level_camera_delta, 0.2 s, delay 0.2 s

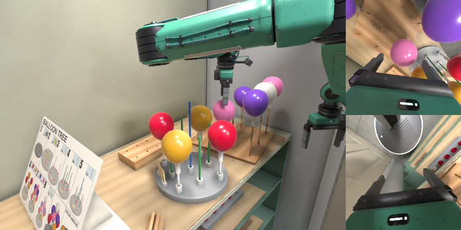R 536 447 709, 0 100 0, -100 0 -1, 110. L 203 301 877, -1 100 0, -14 -1 -99, 110. Base. Camera 569, -2 39 92, 100 5 0

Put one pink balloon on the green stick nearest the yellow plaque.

R500500500 L501536499 B500500500
